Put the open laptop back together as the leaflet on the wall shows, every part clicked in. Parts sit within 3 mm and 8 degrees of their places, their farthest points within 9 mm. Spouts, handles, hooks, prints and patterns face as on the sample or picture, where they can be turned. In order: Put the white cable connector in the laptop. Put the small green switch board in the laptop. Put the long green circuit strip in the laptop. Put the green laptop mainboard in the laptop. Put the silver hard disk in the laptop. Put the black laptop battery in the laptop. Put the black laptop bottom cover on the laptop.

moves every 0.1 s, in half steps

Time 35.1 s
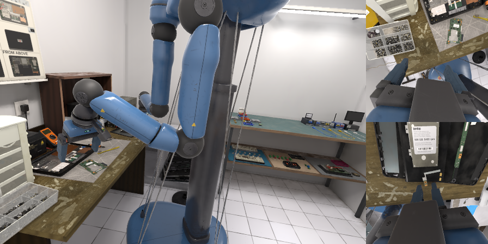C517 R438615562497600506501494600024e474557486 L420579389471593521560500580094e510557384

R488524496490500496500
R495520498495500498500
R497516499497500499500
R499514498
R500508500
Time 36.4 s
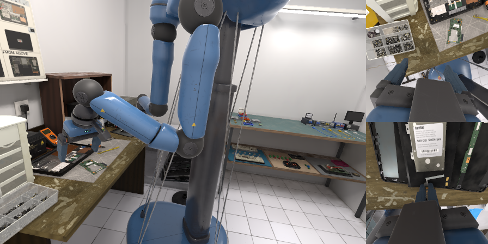C517 R436620561500600500501500600008e472557490 L420579389471593521560500580094e510557384

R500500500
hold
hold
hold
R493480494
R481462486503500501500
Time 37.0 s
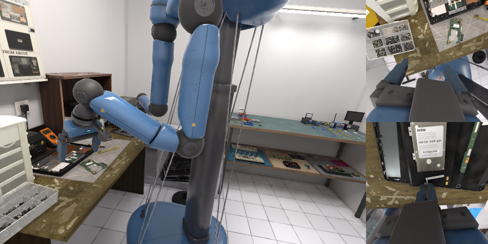C517 R435618560499600501501499600008e472557489 L420579389471593521560500580094e510557384

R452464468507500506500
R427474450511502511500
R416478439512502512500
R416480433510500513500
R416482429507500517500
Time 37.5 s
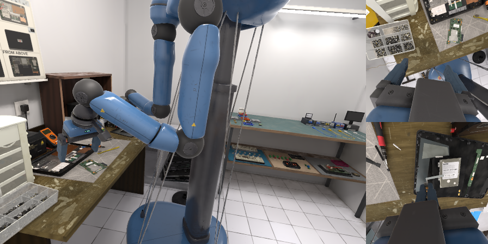C517 R415611545490599510502490599008e476557483 L420579389471593521560500580094e510557384

R417484424506502519500
R423486419503502518500
R426486416499500518500
R432486409495500515500
R440488403494500511500
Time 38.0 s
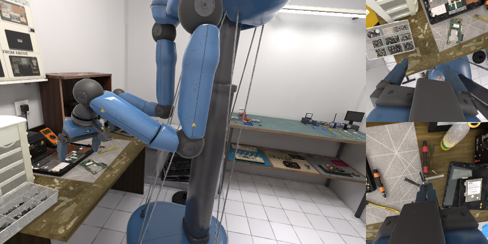C517 R395607522476596512505489599008e481557482 L420579389471593521560500580094e510557384

R448490400490500508500
R453492398489500505500
R461494395488500503500
R466496393488500503500
R470498391488502503500
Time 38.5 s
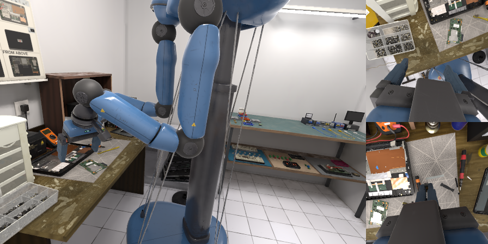C517 R384605494472596503506498600008e480557485 L420579389471593521560500580094e510557384

R472498390488502503500
R472500390488500503500
R472504390487500501500
R468506392488500498500
R466506393491500495500
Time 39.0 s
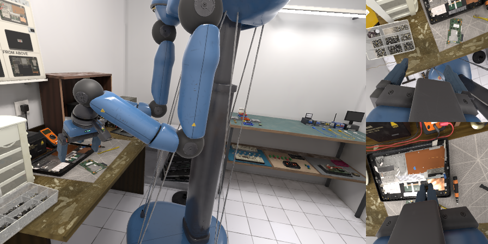C517 R376606464472596494507508599008e471557486 L420579389471593521560500580094e510557384

R463508396495500489500
R460512399498502484500
R453514403500502480500
R449514409503502477500
R448516416506502478500
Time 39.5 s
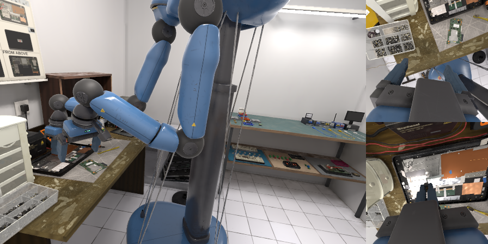C517 R364610438489599496510505599008e446552474 L420579389471593521560500580094e510557384

R450518426507502480500
R460514445506500484500
R474508463504500490500
R489504483
hold
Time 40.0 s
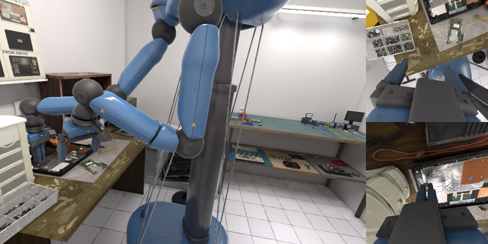C517 R356613426500600500511500599008e426540462 L420579389471593521560500580094e510557384

hold
hold
hold
hold
hold
R496516502499496498500
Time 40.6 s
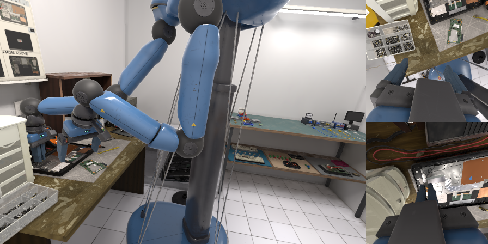C517 R356613427500600500510500599008e426540462 L420579389471593521560500580094e510557384

R491532504499494498500
R493534503500496500500
R496528502
R500526500
R503528501
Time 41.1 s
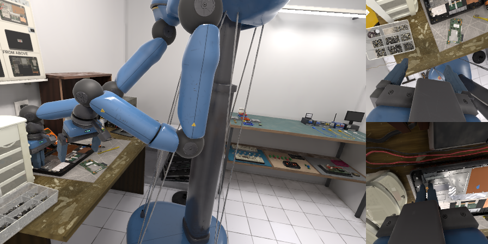C517 R354620427500600500507500600008e422537461 L420579389471593521560500580094e510557384

R505534502
R505542502
R506544504
hold
hold
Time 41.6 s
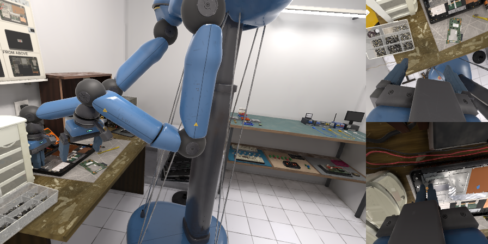C517 R354620427500600500508500600008e420535460 L421579390471593521560501580094e510557384

hold
R505532502
R503522503
R503510501
R502502499500500500510
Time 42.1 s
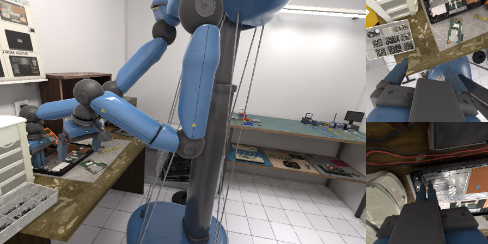C517 R354620427500600500508500600008e422537460 L420579389471593521560500580094e510557384

R500500500500500500505
hold
hold
hold
hold
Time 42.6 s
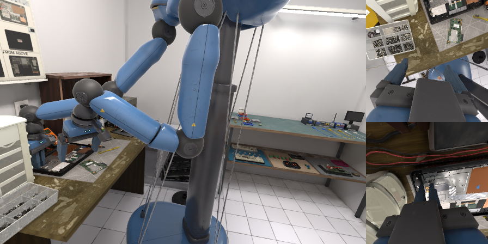C517 R354620427500600500508500600013e422537461 L420579389471593521560500580094e510557384

R502500499
hold
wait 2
R501480508
R502464521500500500523
R509466548498500505500
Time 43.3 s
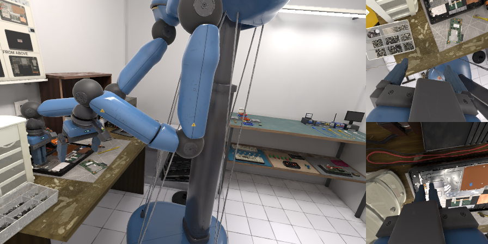C517 R354615430499600500507500600013e425539463 L420579389471593521560500580094e510557384

R519474572496502512500
R529478590495502519500
R532478599495502524500
R534480603497504523500
R533484601498504520500
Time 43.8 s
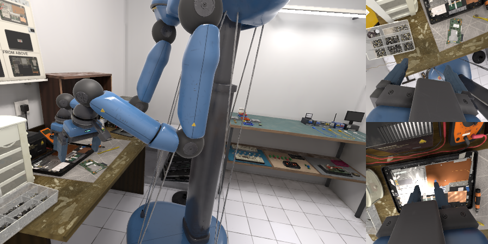C517 R362609455481598495509507599036e448553478 L420579389471593521560500580094e510557384

R534486603500504520500
R535488605502504516500
R537490606504502509500
R539490605506504504500
R539492605509504501500
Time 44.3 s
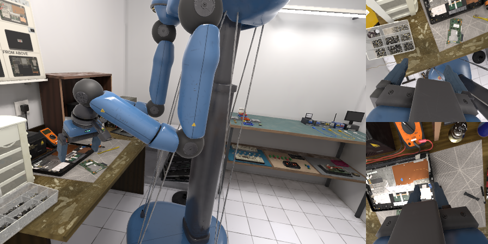C517 R373606484471596498512505599036e468557486 L420579389471593521560500580094e510557384

R539494605511504500500
R539496605510504498500
R540498607509504496500
R540498607509504496500
R540500607510506498500
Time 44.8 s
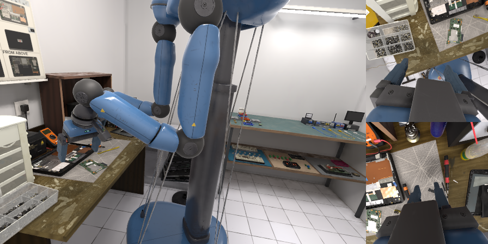C517 R383605513472596507515497599036e476557486 L420579389471593521560500580094e510557384

R540502607511506495500
R542502606511504495500
R539502605509504496500
R540506607508504494500
R540508607508504492500
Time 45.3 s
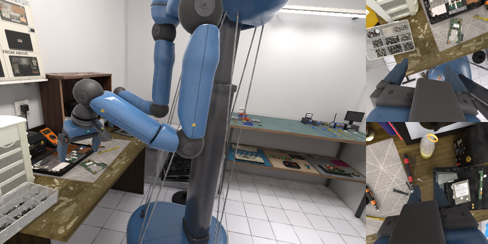C517 R395606541476596515518489598036e474557486 L420579389471593521560500580094e510557384

R542508606508504492500
R542508606504506490500
R542510606502506488500
R541514604499504487500
R540516602499504487500
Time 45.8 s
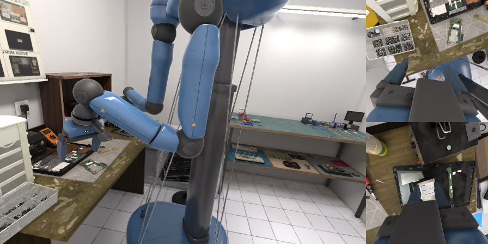C517 R406609570486598517521486597036e466556496 L420579389471593521560500580094e510557384

R539516599498504490500
R537516589495502493500
R528514568496502495500
R519510546498502496500
R509504522
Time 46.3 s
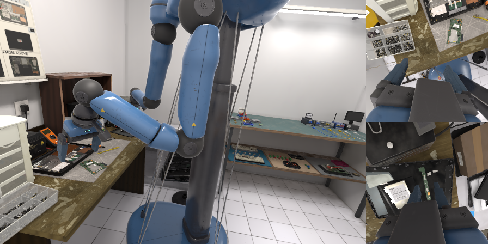C517 R414613588491599514522488597036e459553510 L420579389471593521560500580094e510557384

hold
hold
hold
hold
hold
hold
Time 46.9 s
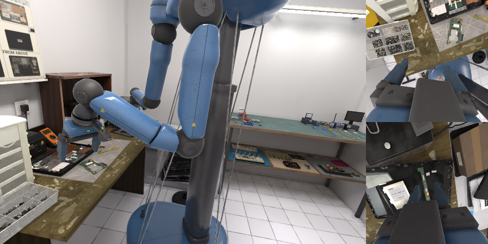C517 R414613589492599515522488597036e459552511 L420579389471593521560500580094e510557384

R496512500494500496489
R493524499486500493500
R491530499483498490500
R490534498480498489500
R493530499486500493500
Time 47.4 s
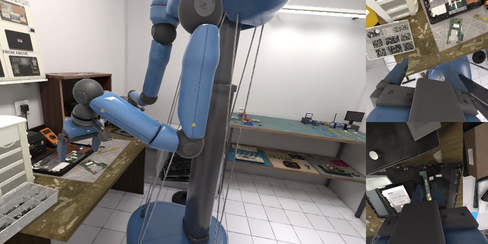C517 R412620588499600501521499598025e454549519 L420579389471593521560500580094e510557384

R497522499495500498500
hold
R500500500500500500500
R500500500500500500475
hold
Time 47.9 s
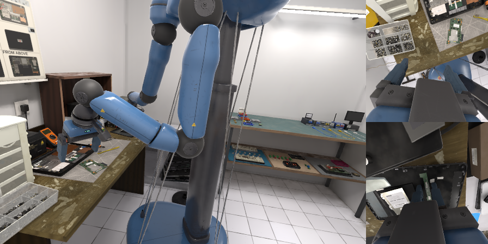C517 R412622588500600500521500598025e452547521 L420579389471593521560500580094e510557384

hold
hold
hold
hold
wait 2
R498480494502496499500
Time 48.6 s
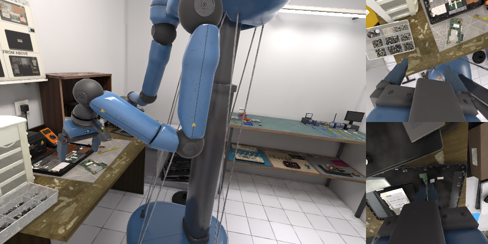C517 R412622588500600500521500598010e452547521 L420579389471593521560500580094e510557384

R496462484503490501500
R491466467506482504500
R486476452509472507500
R484482442511466506500
R484484442513466505500
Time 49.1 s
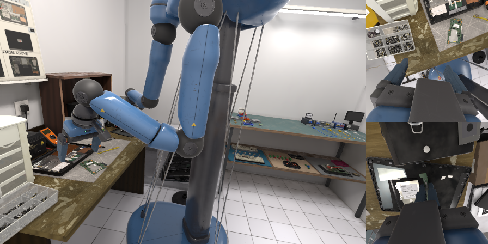C517 R409614578495600507501493600010e458553509 L420579389471593521560500580094e510557384

R483486442513466505500
R482486440511466506500
R484488440511464506500
R484488440510464504500
R483488438509466505500
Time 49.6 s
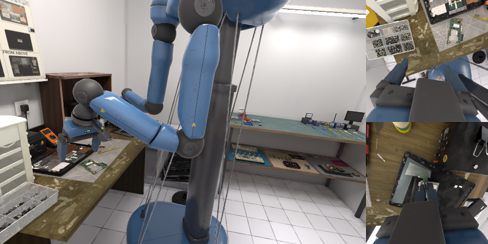C517 R404611562487598515469481593010e466556494 L420579389471593521560500580094e510557384

R481490439509466505500
R483490438510464502500
R482490436508464503500
R484492435505464502500
R484492435504464500500
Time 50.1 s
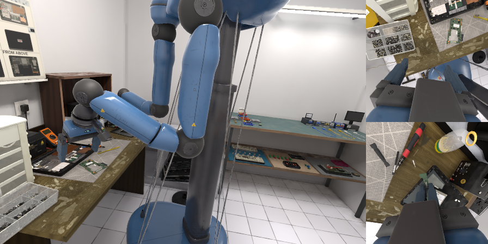C517 R399608544478596517441473576010e475557485 L420579389471593521560500580094e510557384

R483492433506462498500
R482494432503462497500
R483494433503464497500
R483494433504464498500
R483494433502462499500
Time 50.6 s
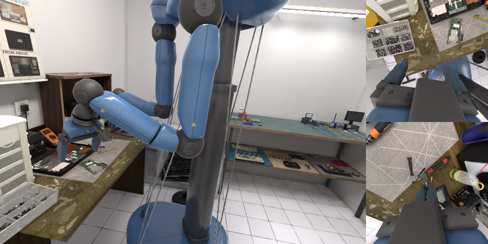C517 R395606528476596514419472552010e481557483 L420579389471593521560500580094e510557384

R483496433501462497500
R485496433503464497500
R485496433504464498500
R483498433503464501500
R483498433503462501500
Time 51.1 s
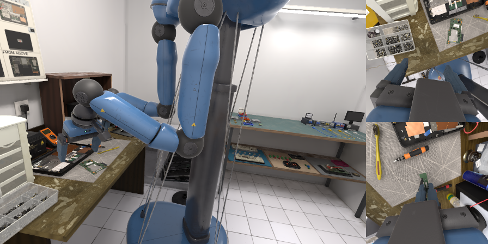C517 R390605507473596508405472517010e483557484 L420579389471593521560500580094e510557384

R483498433504462498500
R483498433504464498500
R482498432502464499500
R484500431503462501500
R485500433503462501500
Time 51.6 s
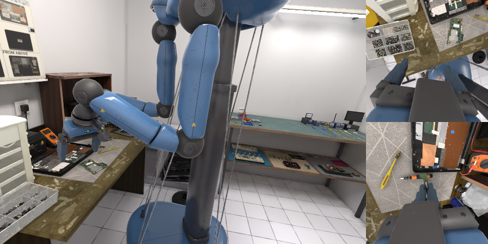C517 R385605488472596501406473481010e481557486 L420579389471593521560500580094e510557384

R485500433503464501500
R483502433504464500500
R483502433504464500500
R485502433504464500500
R485504433504462500500
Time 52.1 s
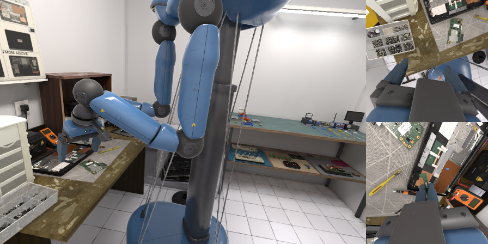C517 R381606470472596496418474449010e475557486 L420579389471593521560500580094e510557384

R486504434504462498500
R486504434505464496500
R488506436506466493500
R487506438507466491500
R487506438507464491500
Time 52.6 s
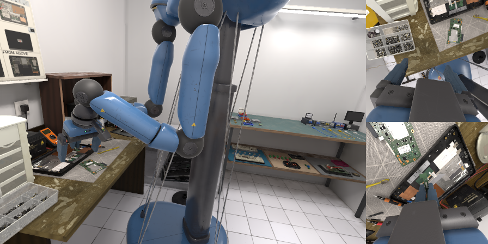C517 R378607454478597493437480425010e465557483 L420579389471593521560500580094e510557384

R487506438507464491500
R490508439507464491500
R488508440507466491500
R488510440509466490500
R488510440508466488500
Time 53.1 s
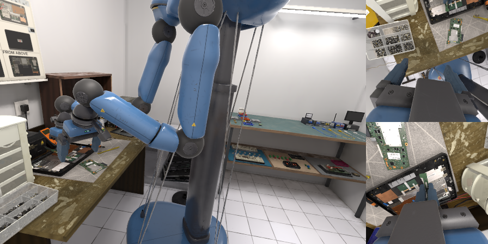C517 R374610435490599496467493406010e451553474 L420579389471593521560500580094e510557384

R489512442506468489500
R491512447505470491500
R495508461506476493500
R496504474504484494500
R497502488501492497500
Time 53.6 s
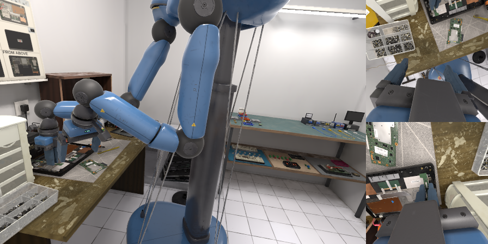C517 R372613423500600501491500400010e439548465 L420579389471593521560500580094e510557384

hold
hold
R500498500
hold
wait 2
R503514501
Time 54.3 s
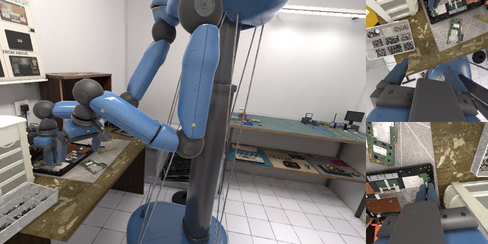C517 R372613422500600500492500400010e439548465 L420579389471593521560500580094e510557384

R506526500
R508526499
R504522500
R503518501
R500514500497500499510
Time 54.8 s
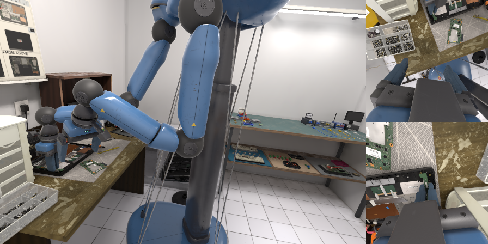C517 R373619422500600500492500400010e440548464 L420579389471593521560500580094e510557384

R500506500499500498505
R500500500500500500500
hold
hold
R500500500
hold
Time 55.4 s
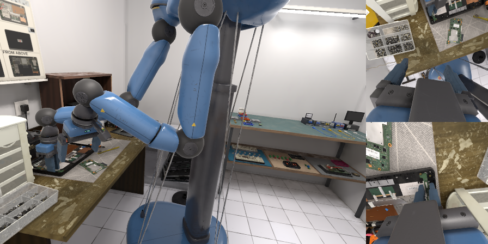C517 R373620422500600500492500400015e439548464 L420579389471593521560500580094e510557384

hold
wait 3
R500488500
R500478500500500500485
R503484501
hold
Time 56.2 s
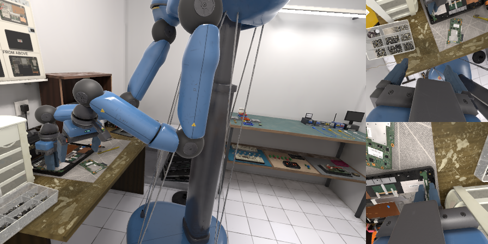C517 R373617422500600500492500400008e440548465 L420579389471593521560500580094e510557384

R500500500
hold
R497506499
R496512500
R496514502
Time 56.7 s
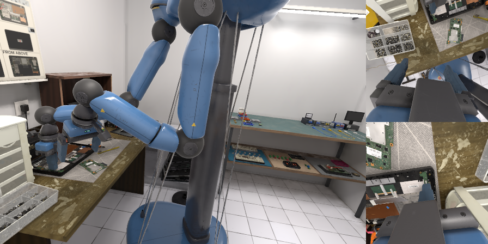C517 R372619422500600500492500400000e439547464 L420579389471593521560500580094e510557384

R498512501
R500506496500504500500
R501504491500506500500
R501504491500506500500
R501504491500504500500
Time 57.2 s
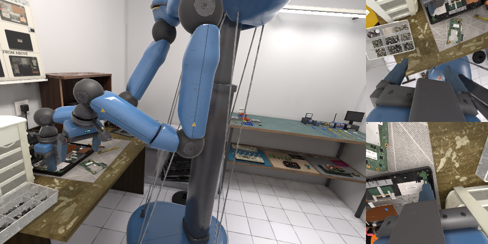C517 R372620421500600500489500401000e438547464 L420579389471593521560500580094e510557384

hold
hold
hold
hold
hold
R502486504
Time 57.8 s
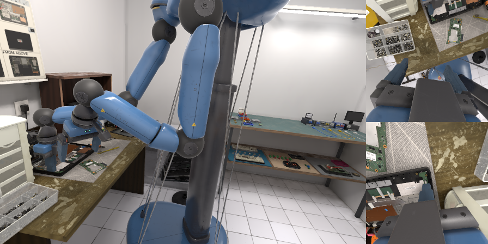C517 R372619420500600500488500401000e438547463 L420579389471593521560500580094e510557384

R504470509500502500540
R511462528499504503540
R524464546499508503540
R543460551497518503540
R559458549494526507540
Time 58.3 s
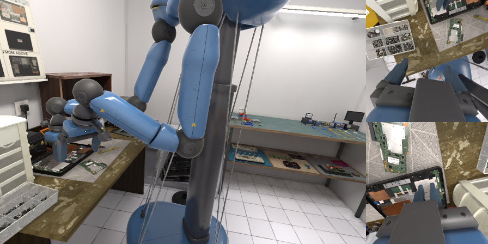C517 R379609430497600498478497402025e447552471 L420579389471593521560500580094e510557384

R569472547495530509540
R571492546494532507540
R567514541494530507530
R558530536493526505500
R545530529495518504500
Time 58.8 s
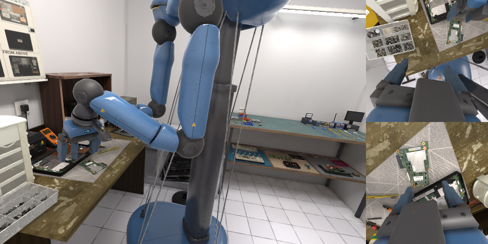C517 R396611441489599494454490412076e470557484 L420579389471593521560500580094e510557384

R528522521497512503500
R513510510498506501500
hold
hold
hold
R502500499
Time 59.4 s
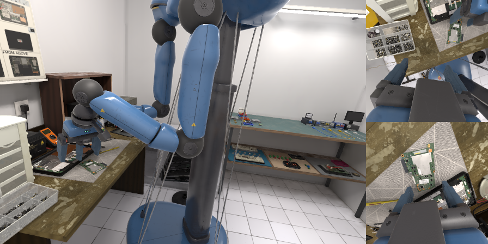C517 R399613443488599493451488414076e475557487 L420579389471593521560500580094e510557384

hold
R500500500
hold
R500502500
R504512498502500495500
R509524496506500489500
R511532495509500485500
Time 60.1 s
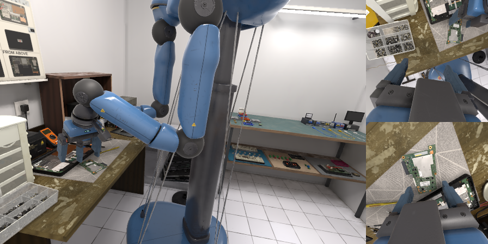C517 R400615443492600495450492414076e473557486 L420579389471593521560500580094e510557384

R511536495509500485500
R507530497505500491500
R504522498502500495500
hold
R500502500
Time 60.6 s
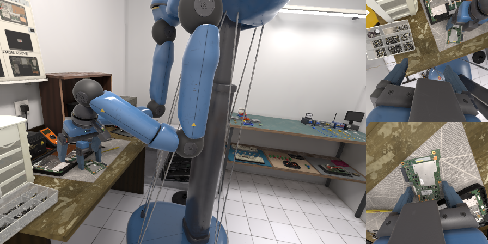C517 R402622442500600500450500413076e469557484 L420579389471593521560500580094e510557384

R500500500500500500460
R500500500500500500460
R500500500500500500460
hold
R500500500500500500460
R500500500500500500490
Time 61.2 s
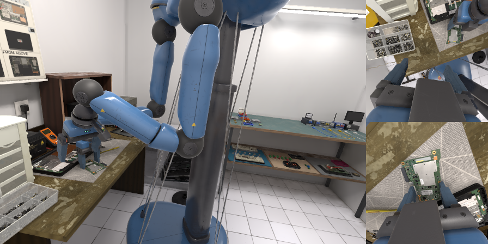C517 R402622442500600500450500413061e470557484 L420579389471593521560500580094e510557384

R500500500500500500490
R500500500500500500490
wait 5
R498482501499502503500
R497466503497508503500
R492470508496518506500
R487484510493528509500
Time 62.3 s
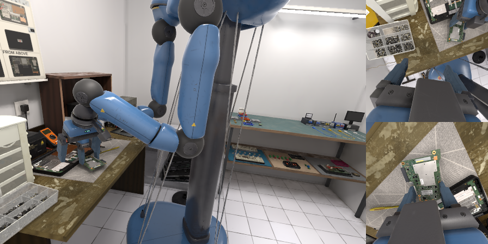C517 R400617443496600498442496419061e471557485 L420579389471593521560500580094e510557384

R485490511491532510500
R483490511491534510500
R484490513491534510500
R484492513491532510500
R483492511491532510500
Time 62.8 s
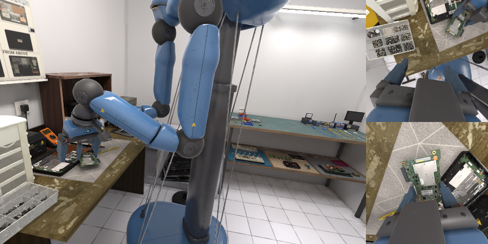C517 R396615446485599492421483442061e476557487 L420579389471593521560500580094e510557384

R486492512490534508500
R484492513489534509500
R484492513489534509500
R486494514492534506500
R485494515492534501500
